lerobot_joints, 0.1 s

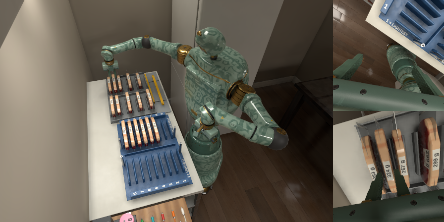R joints 91 76 -92 63 -119 101 -114, 430 -629 122, -1 1 -100, -94 35 1, 26. L joints 112 68 -90 131 145 -120 105, 343 275 245, 0 0 -100, 0 -100 0, 110. Torso joints 370. Base. Camera 863 689 1131, -40 -56 -72, -82 58 0
{"right_j1.pos": 91.3, "right_j2.pos": 76.0, "right_j3.pos": -92.4, "right_j4.pos": 63.2, "right_j5.pos": -119.2, "right_j6.pos": 101.4, "right_j7.pos": -113.7, "right_grip.pos": 23, "left_j1.pos": 112.0, "left_j2.pos": 67.9, "left_j3.pos": -90.4, "left_j4.pos": 131.1, "left_j5.pos": 145.4, "left_j6.pos": -119.8, "left_j7.pos": 104.9, "left_grip.pos": 100, "t1.pos": 369.9, "forward.pos": 0.0, "left.pos": 0.0, "turn_left.pos": 0.0}

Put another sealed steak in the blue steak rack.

{"right_j1.pos": 90.3, "right_j2.pos": 75.8, "right_j3.pos": -92.3, "right_j4.pos": 63.2, "right_j5.pos": -118.6, "right_j6.pos": 99.9, "right_j7.pos": -112.9, "right_grip.pos": 23, "left_j1.pos": 112.0, "left_j2.pos": 67.8, "left_j3.pos": -90.5, "left_j4.pos": 131.1, "left_j5.pos": 145.4, "left_j6.pos": -119.8, "left_j7.pos": 105.0, "left_grip.pos": 100, "t1.pos": 370.0, "forward.pos": 0.0, "left.pos": -0.1, "turn_left.pos": 0.0}
